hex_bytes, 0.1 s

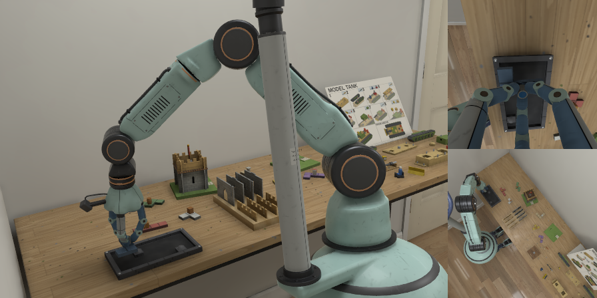R -270 530 936, -6 100 6, 2 -6 100, 11, tips 0 -14 147, 12 6 147, -11 6 148. Base. Camera 607, -2 31 95, 100 5 0

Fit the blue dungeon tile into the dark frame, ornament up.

7F27F8873800800800FFF800800800800800800800800800800800800
